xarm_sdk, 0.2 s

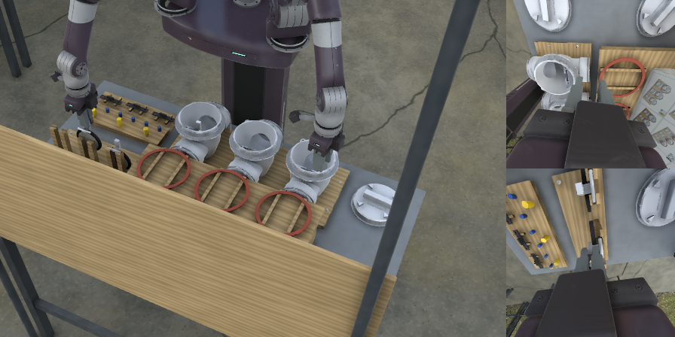R 469 -280 178, -1 0 -100, 100 1 -1, 9. L 408 432 283, 0 0 -100, 99 -17 0, 30. Base. Camera 1531 697 1559, -61 -25 -76, -41 91 3
right.set_servo_cartesian([469.2, -279.6, 178.3, -179.7, -0.1, 90.6])
right.set_gripper_position(77)
left.set_servo_cartesian([408.2, 432.3, 282.6, 179.9, -0.2, 80.5])
left.set_gripper_position(269)
base.move(0.0, 0.0, 0.0)

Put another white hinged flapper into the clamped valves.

right.set_servo_cartesian([467.5, -274.5, 231.5, -179.5, -0.2, 90.6])
right.set_gripper_position(0)
left.set_servo_cartesian([408.2, 432.7, 282.4, 179.9, -0.2, 80.5])
base.move(0.0, 0.1, 0.0)
